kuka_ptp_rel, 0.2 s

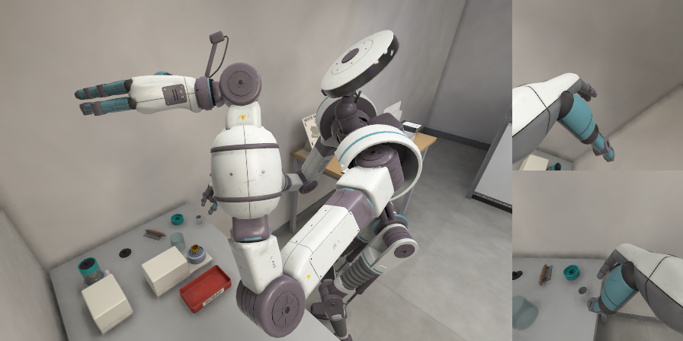R joints 35 21 -30 124 -12 -86 98, 677 -111 79, 48 37 -79, 61 -79 0, 32, tips 22 21 153, 22 94 155, 9 54 92. L joints 89 46 -9 125 30 -95 112, 693 345 766, 87 -47 -15, -48 -87 -7, 119, tips 21 14 152, 30 -130 154, 6 -130 154. Torso joints 467. Base. Camera 390 896 923, 4 -84 -53, -100 -3 -2

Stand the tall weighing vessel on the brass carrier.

R: PTP_REL {A1 0.82, A2 -1.42, A3 -0.69, A4 -3.52, A5 -0.98, A6 2.09, A7 0.39}
R: GRIP(24.6)
R: SET_thumb({thumb_x -1.0, thumb_y 5.1, thumb_z 0.0})
R: SET_index({index_x -0.2, index_y -3.7, index_z 0.0})
L: PTP_REL {A1 -0.05, A2 0.02, A3 0.03, A4 -0.04, A5 0.01, A6 0.06, A7 -0.02}
